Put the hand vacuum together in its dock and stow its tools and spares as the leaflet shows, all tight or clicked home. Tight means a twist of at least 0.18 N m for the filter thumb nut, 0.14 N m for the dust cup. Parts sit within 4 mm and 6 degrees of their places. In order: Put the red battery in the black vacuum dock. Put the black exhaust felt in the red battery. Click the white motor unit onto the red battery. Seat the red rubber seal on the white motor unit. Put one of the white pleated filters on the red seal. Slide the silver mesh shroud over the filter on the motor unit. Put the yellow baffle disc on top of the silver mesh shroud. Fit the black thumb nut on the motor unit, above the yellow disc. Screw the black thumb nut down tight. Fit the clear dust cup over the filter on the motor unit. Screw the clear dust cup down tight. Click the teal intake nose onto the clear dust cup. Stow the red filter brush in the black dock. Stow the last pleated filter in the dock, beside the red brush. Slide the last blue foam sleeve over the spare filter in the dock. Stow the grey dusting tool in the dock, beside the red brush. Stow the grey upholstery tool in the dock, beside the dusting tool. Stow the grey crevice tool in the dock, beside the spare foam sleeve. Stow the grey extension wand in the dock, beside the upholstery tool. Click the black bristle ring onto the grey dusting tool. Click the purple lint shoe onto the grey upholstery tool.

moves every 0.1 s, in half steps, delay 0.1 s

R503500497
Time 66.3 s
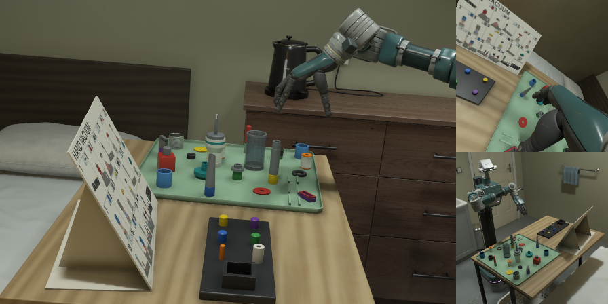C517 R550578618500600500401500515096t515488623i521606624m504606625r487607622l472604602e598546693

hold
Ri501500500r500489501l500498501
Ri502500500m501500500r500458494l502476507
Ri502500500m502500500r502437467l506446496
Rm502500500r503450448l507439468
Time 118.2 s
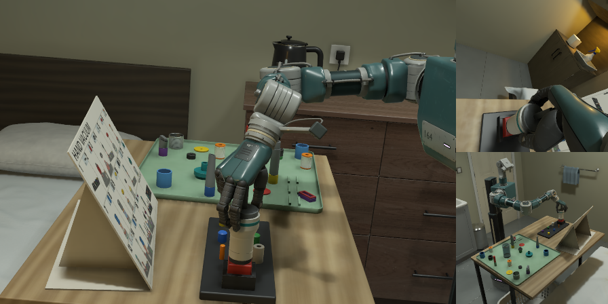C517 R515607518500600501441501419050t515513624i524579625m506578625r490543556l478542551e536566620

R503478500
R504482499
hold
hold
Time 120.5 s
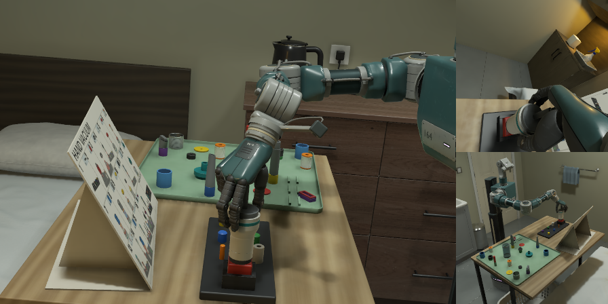C517 R515606518500600501441501419068t515505625i524588626m506587626r490541559l478541553e536565620

R504496499t500498500
R501472499r500500504l500500503
R500444503500502500500r500500502l500500502
R493422524500510500500t500501500r500500502l500500502
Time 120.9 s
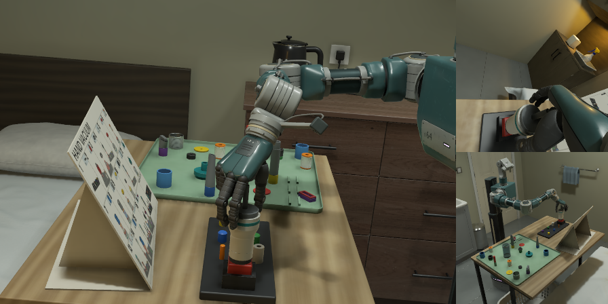C517 R515603518500600501441501419073t515503625i524590626m506590626r490540564l478540557e536565620

R491422552500518500500e495456537
R492442582500522500500e497468567
R501470602500522500500e500484586
R508496612501522499500e505502598
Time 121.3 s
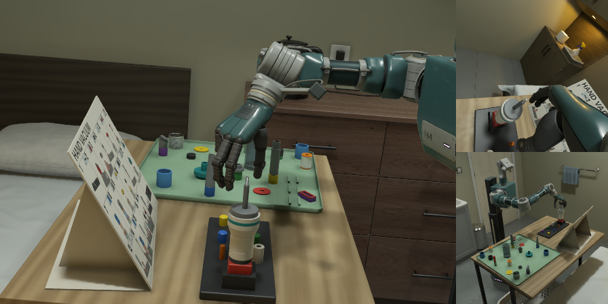C517 R514590532500600501430500428072t515503625i524590626m506591626r490540566l478540559e535557632

R513510613501522499500e511506600
R517522612501522499500e517512600
R518524610501522501500
R520530609501522501500
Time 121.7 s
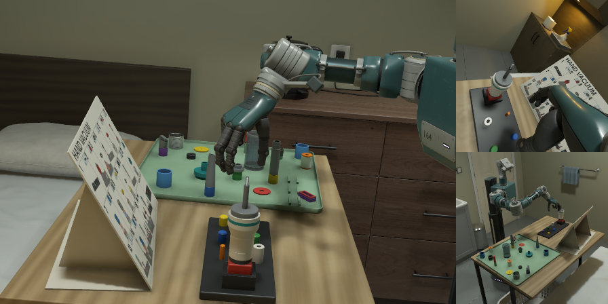C517 R516593555500600500420500440072t515503625i524590626m506591626r490540566l478540559e538558652

R520532609501522499500
R520536606501522499500
R521538604501522499500e549516593
R521540604501522499500e556512591
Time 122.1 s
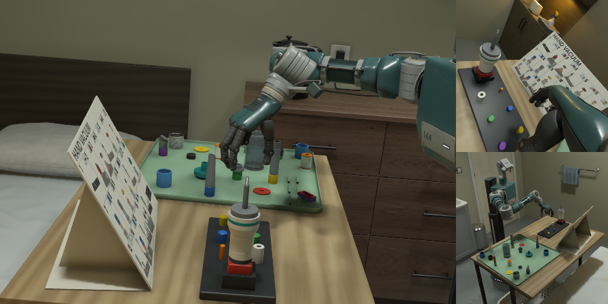C517 R520600577500600500412500453072t515503625i524590626m506591626r490540566l478540559e546562671

R521542604500522500500e565510591
R521544604501522501500e570508588
R522544603501522501500
R524544602501522499500
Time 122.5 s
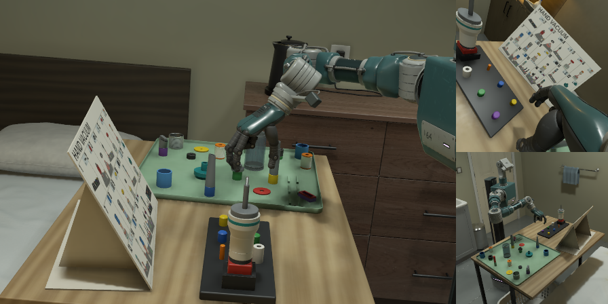C517 R523608598500600500406500467072t515503625i524590626m506591626r490540566l478540559e560564689

R524546602501522499500
R522548600500522500500
R522548600500522500500
R524550602500522500500
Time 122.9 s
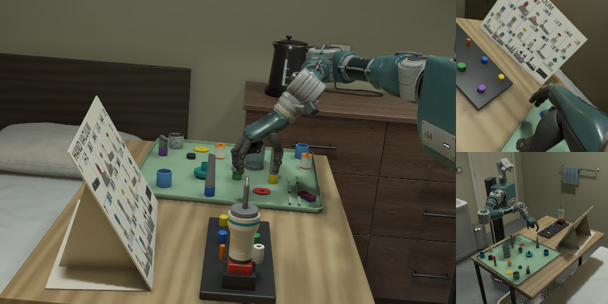C517 R527617616500600500402500480072t515503625i524590626m506591626r490540566l478540559e573564699

R522552600501522501500
R522552594501522501500
R522550586500520500500
R518544568500516500500
